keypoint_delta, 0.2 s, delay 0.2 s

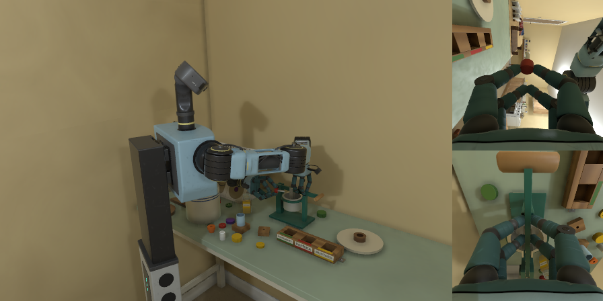R 312 619 1377, 0 100 -1, -68 0 -73, 3, tips 18 -9 130, 19 10 130, -19 9 131, -19 -9 130. L 162 560 1262, 73 4 -69, 7 -100 1, 16, tips 19 15 131, 19 -17 131, -19 -6 128, -19 5 128. Base. Camera 778, -1 29 96, 100 5 0

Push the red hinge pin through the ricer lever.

R500500500497499496503500503t500518491i500470481m500469480r500530481 L472526482559501625566470635t500486494i500523490m500511494r500489494 B500500500
